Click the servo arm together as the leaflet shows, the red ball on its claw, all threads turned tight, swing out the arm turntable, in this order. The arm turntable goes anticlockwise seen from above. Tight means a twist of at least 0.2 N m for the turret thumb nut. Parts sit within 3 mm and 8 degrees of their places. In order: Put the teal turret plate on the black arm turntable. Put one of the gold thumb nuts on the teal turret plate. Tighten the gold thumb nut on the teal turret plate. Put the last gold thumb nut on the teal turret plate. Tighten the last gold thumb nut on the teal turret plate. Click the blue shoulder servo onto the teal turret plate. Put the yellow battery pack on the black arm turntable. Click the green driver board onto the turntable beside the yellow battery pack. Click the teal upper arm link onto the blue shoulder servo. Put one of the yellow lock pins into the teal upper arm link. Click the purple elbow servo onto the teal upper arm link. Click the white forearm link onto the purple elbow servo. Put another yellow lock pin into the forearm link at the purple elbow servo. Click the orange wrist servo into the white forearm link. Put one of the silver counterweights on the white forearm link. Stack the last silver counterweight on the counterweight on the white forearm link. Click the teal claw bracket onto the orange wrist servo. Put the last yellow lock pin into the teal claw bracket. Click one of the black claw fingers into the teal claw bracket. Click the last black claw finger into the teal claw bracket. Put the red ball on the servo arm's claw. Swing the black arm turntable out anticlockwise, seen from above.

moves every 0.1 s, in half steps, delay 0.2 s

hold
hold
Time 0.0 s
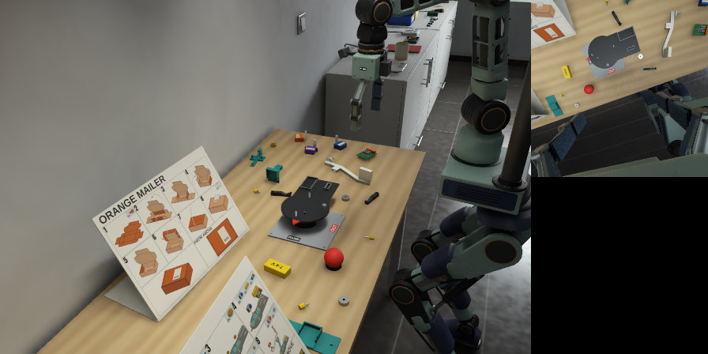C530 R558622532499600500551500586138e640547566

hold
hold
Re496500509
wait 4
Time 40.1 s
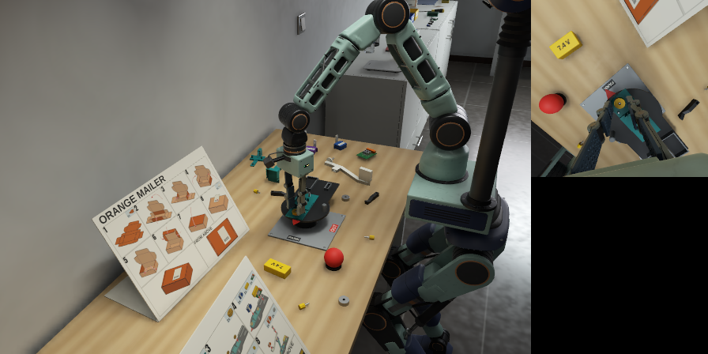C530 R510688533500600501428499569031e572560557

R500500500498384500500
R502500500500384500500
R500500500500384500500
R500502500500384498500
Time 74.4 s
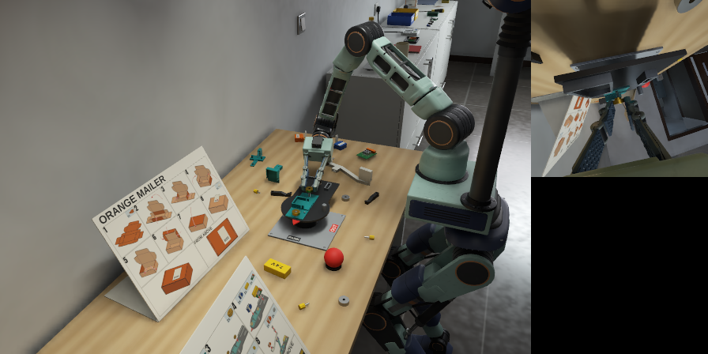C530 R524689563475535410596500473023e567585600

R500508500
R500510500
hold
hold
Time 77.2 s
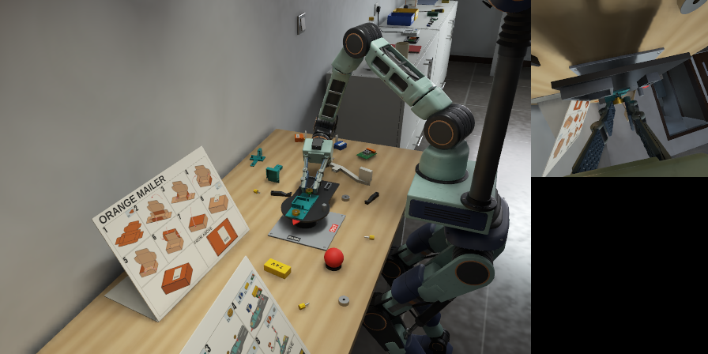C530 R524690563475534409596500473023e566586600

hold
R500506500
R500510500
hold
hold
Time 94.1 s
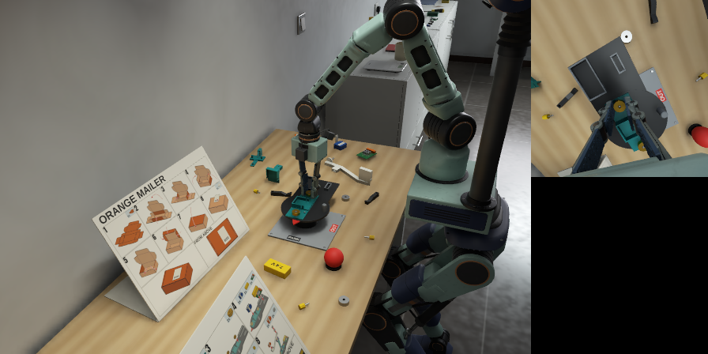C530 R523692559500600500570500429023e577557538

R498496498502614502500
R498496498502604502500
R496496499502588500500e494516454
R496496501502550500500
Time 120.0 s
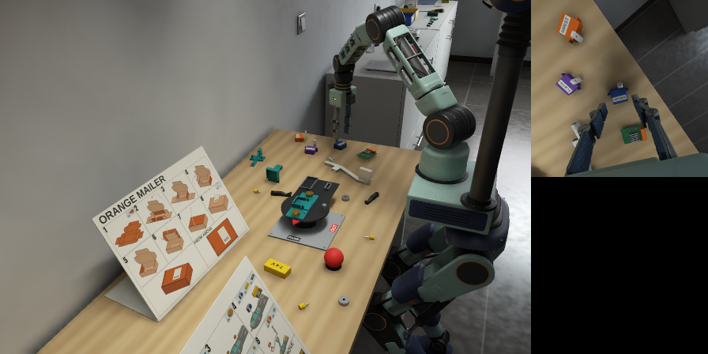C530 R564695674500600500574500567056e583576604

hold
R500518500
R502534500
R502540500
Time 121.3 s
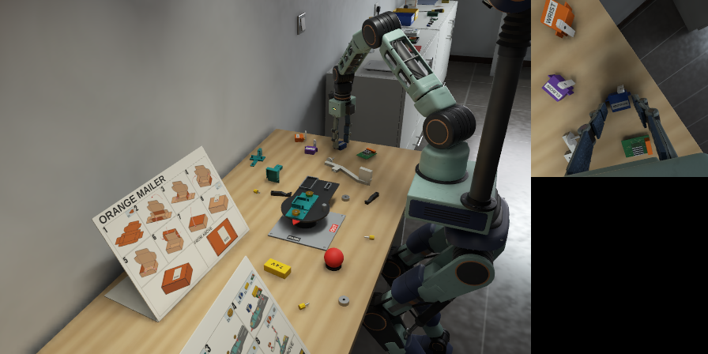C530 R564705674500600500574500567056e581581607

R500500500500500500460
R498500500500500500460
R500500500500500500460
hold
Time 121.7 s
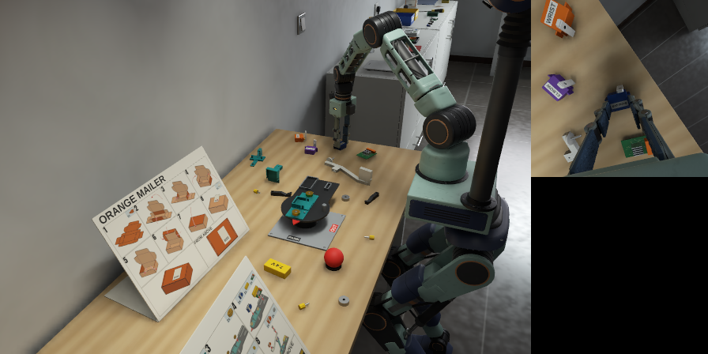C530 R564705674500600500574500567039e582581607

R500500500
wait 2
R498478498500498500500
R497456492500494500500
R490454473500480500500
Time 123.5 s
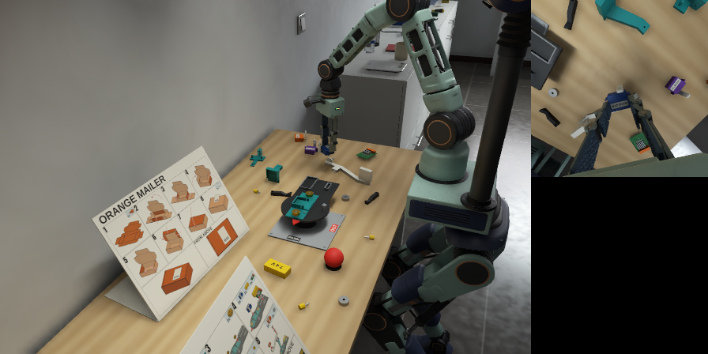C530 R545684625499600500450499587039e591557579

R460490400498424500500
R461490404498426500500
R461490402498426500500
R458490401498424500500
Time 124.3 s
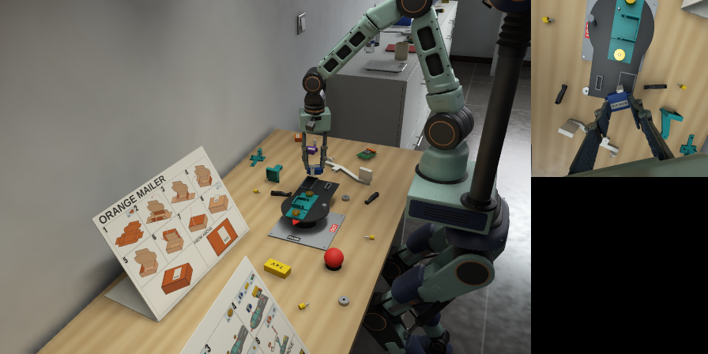C530 R528680581500600500401500490039e592553567

R461492404498426502500
R461494408498428502500
R467500420498434500500e470510490
R474510439498442500500e471512494
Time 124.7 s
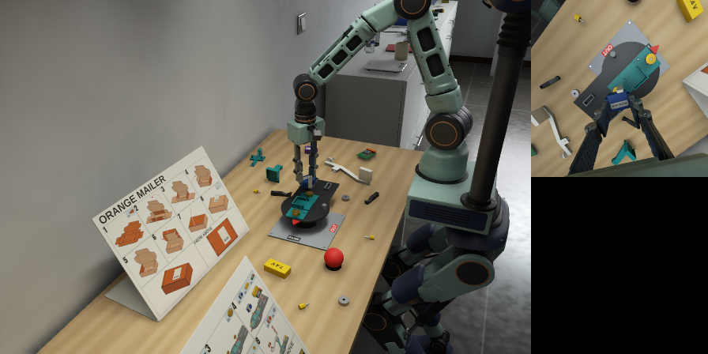C530 R519678560500600500422500437039e588553564

R482516456498454502500e474512503
R491518477498468502500
R499516492500482500500
R502510500500492500500
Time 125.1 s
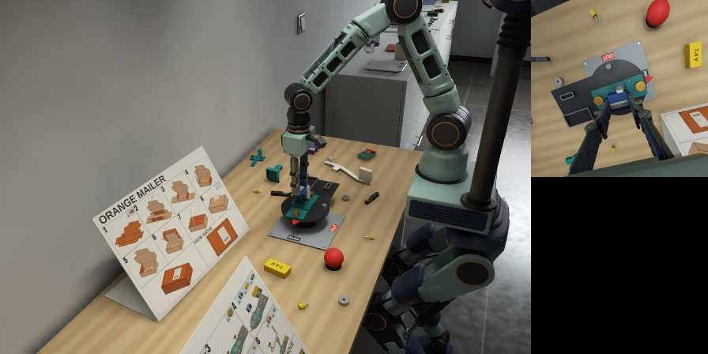C530 R514680547500600499453499412039e582556563

hold
hold
hold
hold
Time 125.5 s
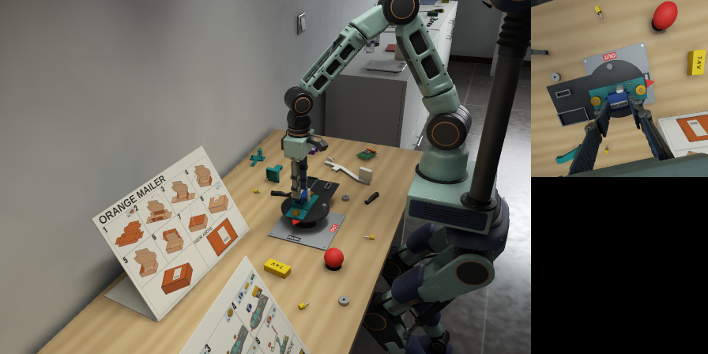C530 R514682547500600499458499409039e580557564

R498506502
R496514503
R496512503500502502500
R498508502
R500504500
R500506500
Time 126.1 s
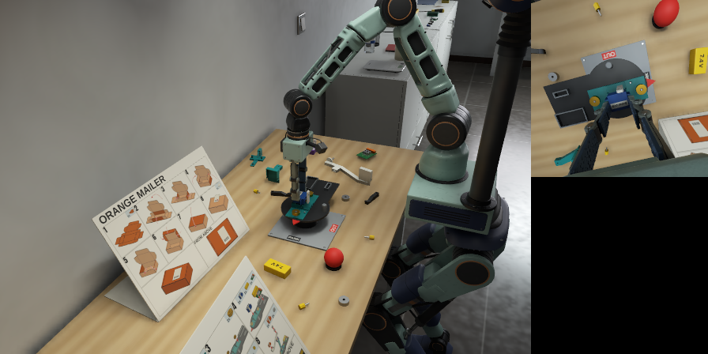C530 R513684548499600499458499409039e579558564

R500506500
R500506500
hold
hold
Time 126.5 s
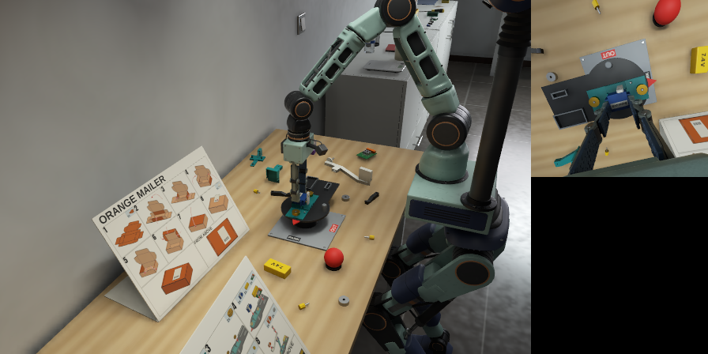C530 R514685548499600500457499409039e578558565

R500500500
hold
R500502500
R500508500
R500512500
R500514500
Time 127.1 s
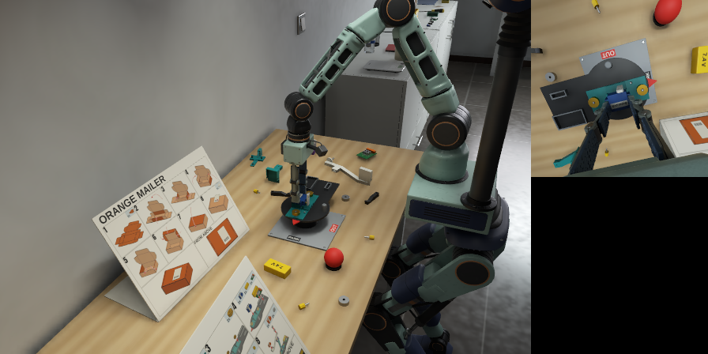C530 R514686548499600500457499410039e578558565

R500516500
R500522500
R500526500
hold
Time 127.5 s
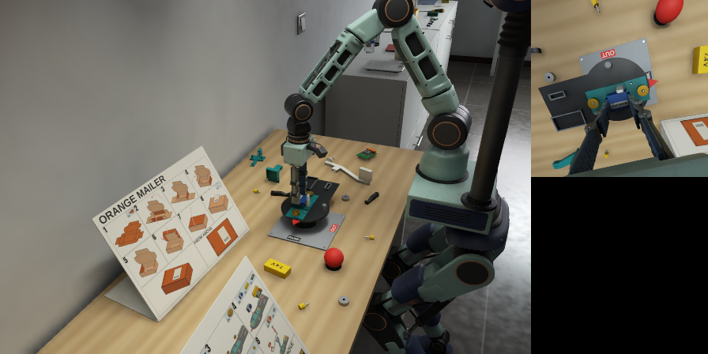C530 R514687548499600500457499410039e577559565

R500524500
R500516500
R500508500
hold
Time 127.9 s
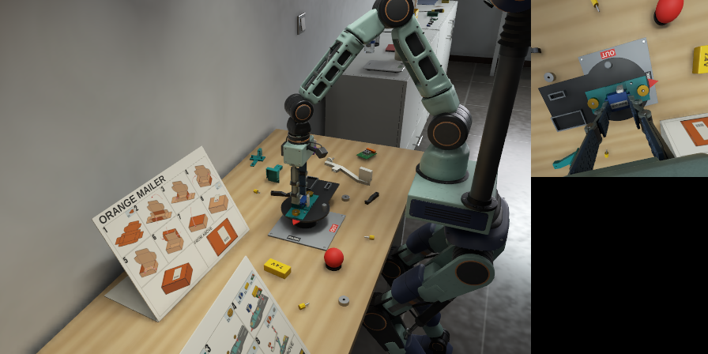C530 R514687548499600500457499410039e577559565

R500506500
hold
hold
R500502500
R500496500
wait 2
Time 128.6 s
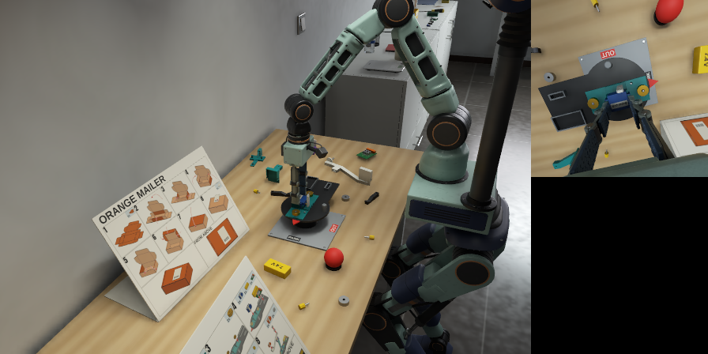C530 R514687548499600500457499410039e577559565

R500498500500500498512
hold
R500500500
hold
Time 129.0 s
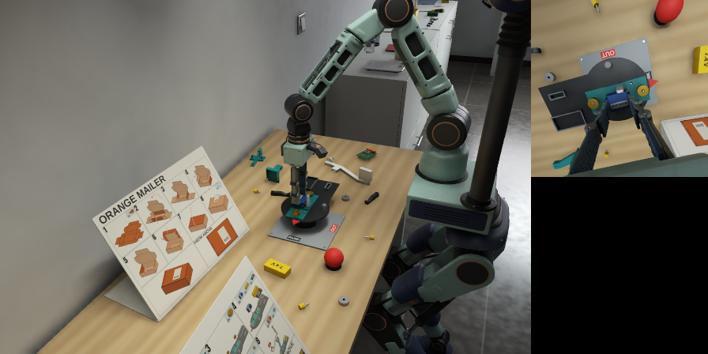C530 R514687548499600500457500410041e577559565

hold
hold
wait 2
R500478500
R500456498
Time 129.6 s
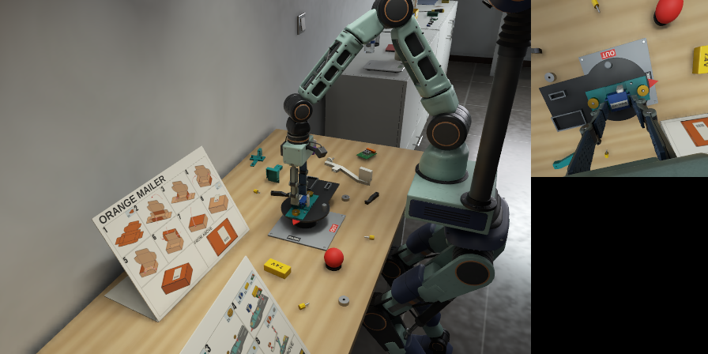C530 R514687548499600500457500410051e577559565

R496456484
R490474469500502500500
R480498442500504500500
R473518421500508500500
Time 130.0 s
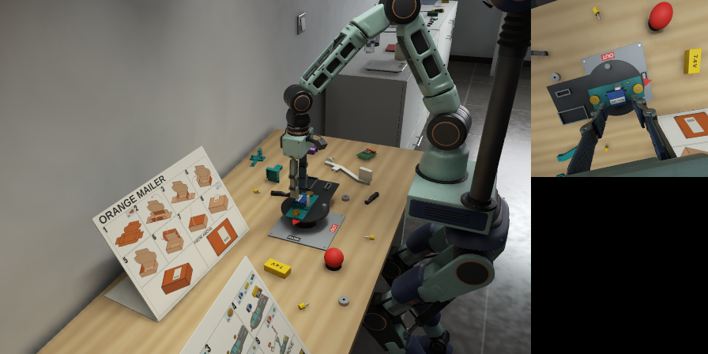C530 R513680545499600500457499410051e581557564

R467530404500508500500
R464532396500508500500
R466532394500510500500
R465534392500510500500
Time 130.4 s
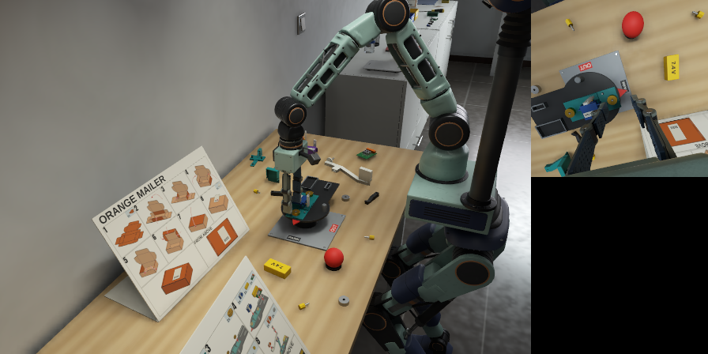C530 R507683527500600500452500412051e573560558

R466532398500508502500
R467532402500508502500
R472526415500508502500
R477522432498506502500
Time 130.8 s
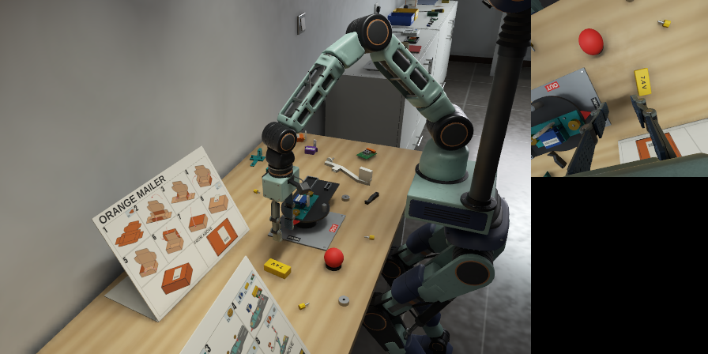C530 R499690504500600501446501416051e559570547

R484514454498504502500
R490508473
R496502488
hold
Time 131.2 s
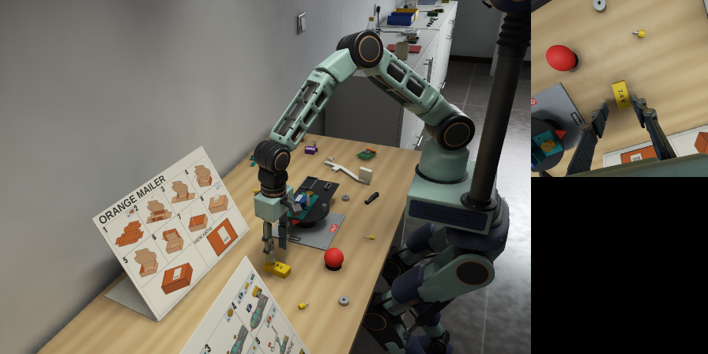C530 R495695491500600501443501418051e552577538

hold
R500500500
hold
hold
R500518498
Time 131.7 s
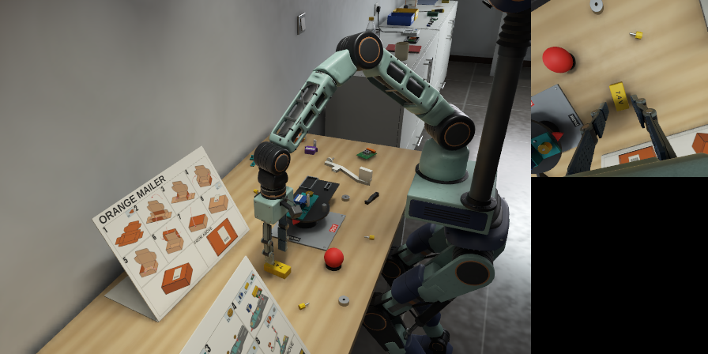C530 R495695490500600500443500418051e552578537

R502534498
R502542498
R502536498
R500528500
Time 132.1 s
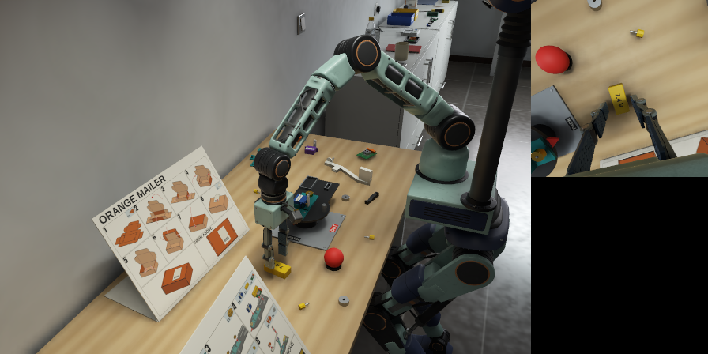C530 R495700490500600500443500418051e551580537

R500520500
R500508500
hold
hold
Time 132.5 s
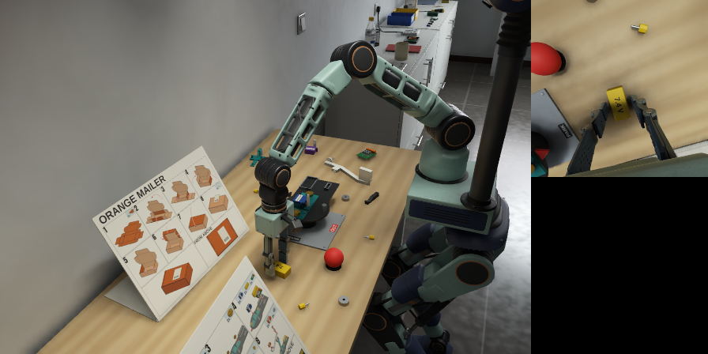C530 R495705489500600500443500418051e548583536

R500500500500500498460
R500500500500500498460
R500500500500500500460
R500500500500500500460
R500500500500500500466
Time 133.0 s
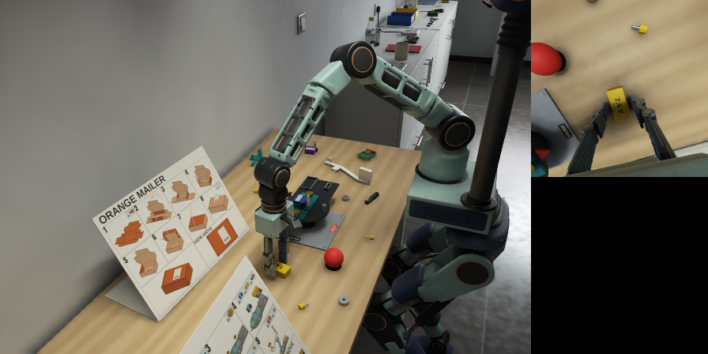C530 R495705489500600500443500418044e548583536

hold
hold
hold
R501474504
R504450512500504500500
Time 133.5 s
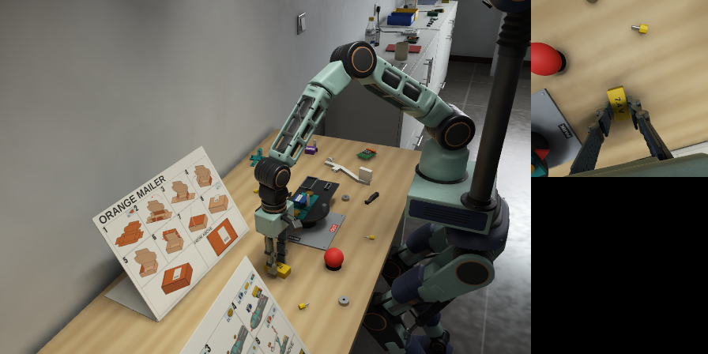C530 R495705489500600500443500418033e548583536

R511440537500516500500
R523444564500530500500
R528440589500540500500e562436538
R534434600500544500500e570436539
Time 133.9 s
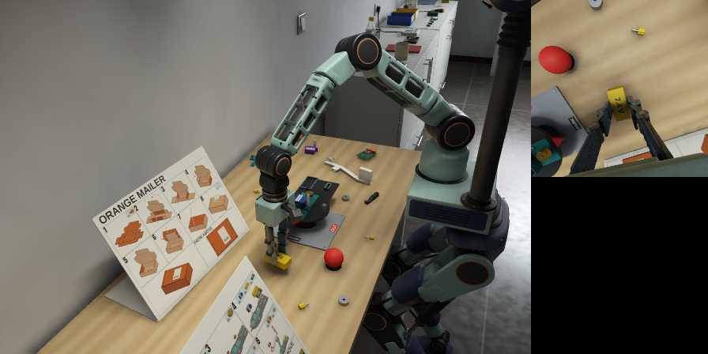C530 R496697493500600500439500421033e552577539

R534432606500546498500e574438540
R535432608500548498500
R535434608500550498500
R537440608502548498500
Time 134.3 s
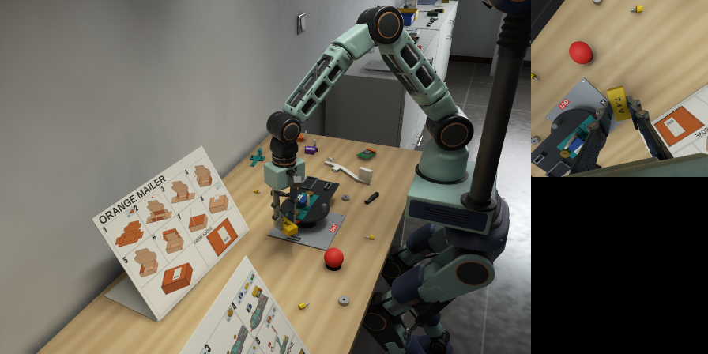C530 R503683514499600499417499444033e567563548

R538454616502550498500
R540474618500552498500
R538500618500552498500
R538522620502550500500
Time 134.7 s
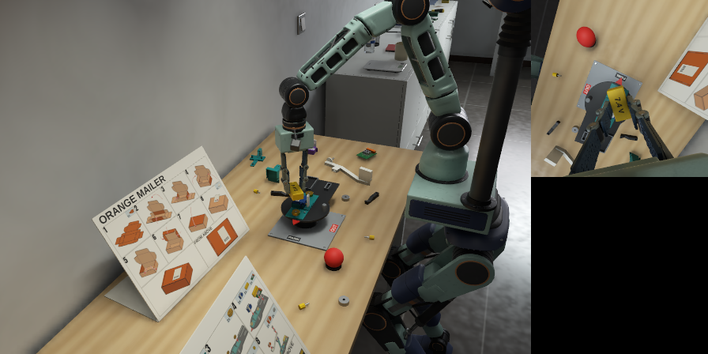C530 R511670539499600500402499479033e584553553

R538538614502546500500
R536546606500546500500
R528546585500540500500
R520544562502532500500
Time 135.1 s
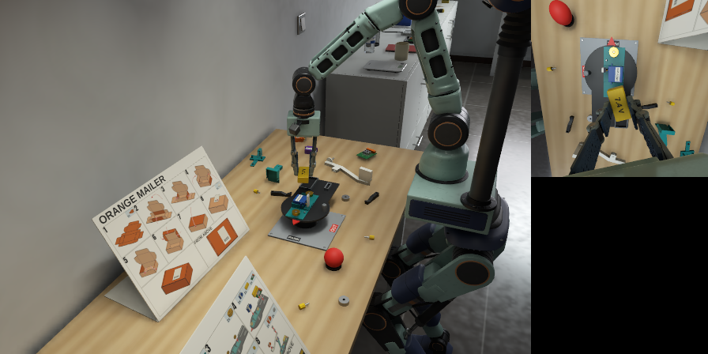C530 R519674564499600499401499517033e590552558

R510536533502522500500
R504524512502512500500
R502512502
R500504500500502500500
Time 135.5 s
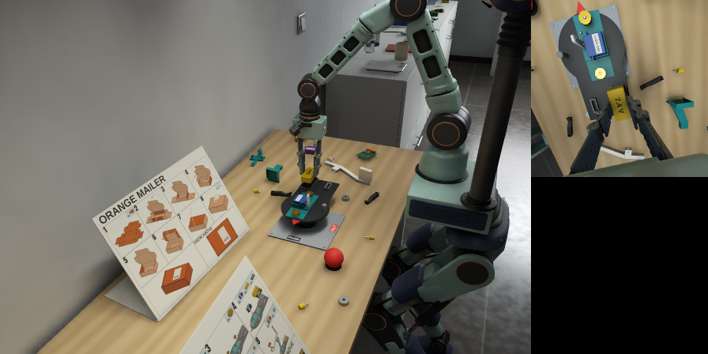C530 R524684578499600499409499541033e587554563

hold
hold
hold
R498504500502498500500
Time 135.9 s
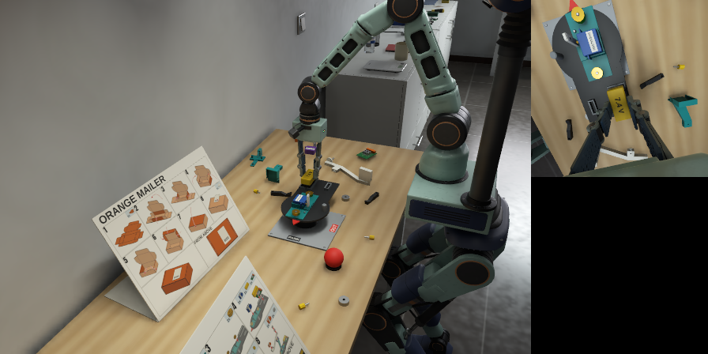C530 R524686579499600499410499543033e585554564

R496508503502498498500
R496508503
R500506500
R500504500
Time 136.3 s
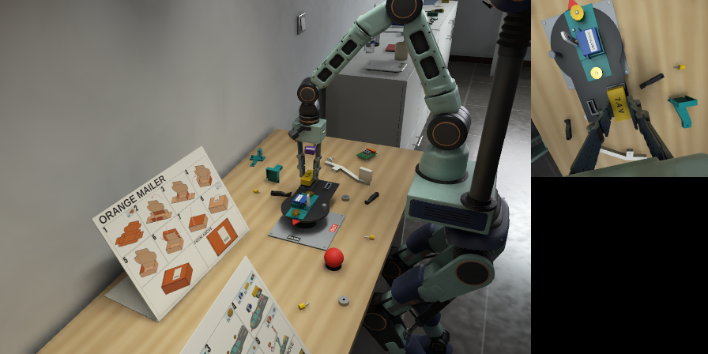C530 R524686579500600500409500542033e584555564

R500506500
R500506500
R500506500
hold
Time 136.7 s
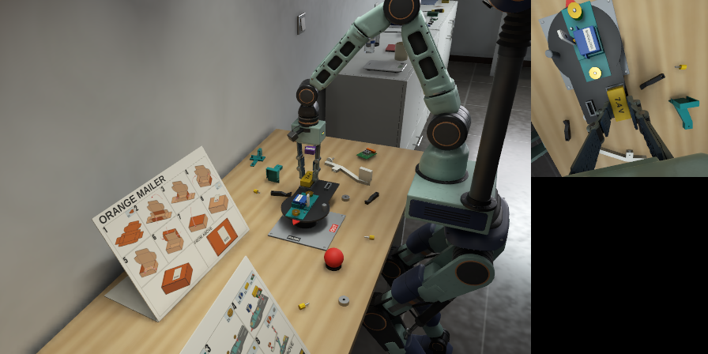C530 R523688579500600500409500543033e583555564

hold
hold
R500506500
R500510500
hold
